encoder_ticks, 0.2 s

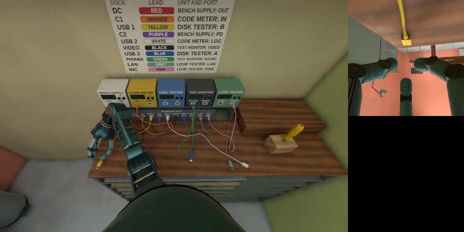R joints -30 38 74 43 -97 -164, 375 358 62, -75 26 -61, -57 -72 39, 29, tips 0 -23 152, 19 11 152, -20 11 152. Torso joints 630. Base. Head 0 50. Camera 107 0 671, 64 0 -77, 0 -100 0
1706,2479,2889,2536,943,187,29,0,-23,152,19,11,152,-20,11,152,630,0,0,2048,2048,2617

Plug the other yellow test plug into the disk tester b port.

1706,2483,2901,2537,931,198,28,0,-23,152,20,11,152,-20,12,152,614,0,0,2048,2048,2616
